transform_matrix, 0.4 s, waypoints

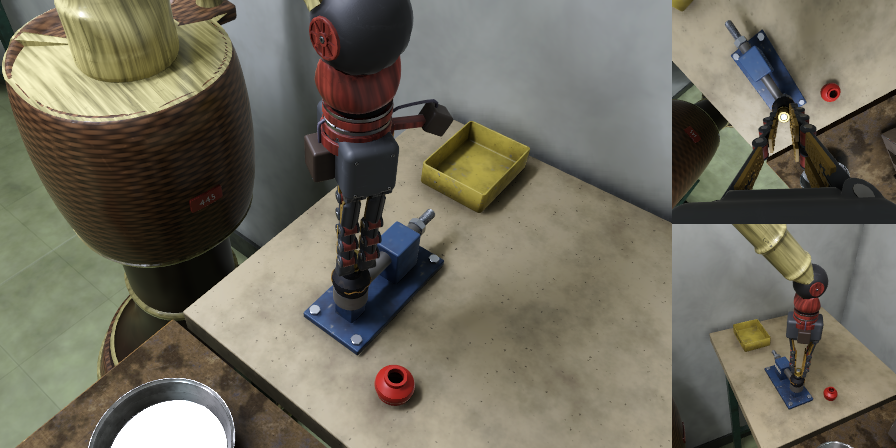R 557 -6 134, 0 0 -100, 92 -38 0, 18. Camera 886 -322 665, -51 45 -73, 66 75 0
matrix: 0.382 0.924 -0.005 0.557 0.924 -0.382 -0.005 -0.006 -0.006 -0.002 -1.000 0.134; gripper: 0.018

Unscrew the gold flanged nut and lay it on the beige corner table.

matrix: -0.509 0.861 -0.009 0.556 0.861 0.509 0.000 -0.005 0.005 -0.008 -1.000 0.134; gripper: 0.008
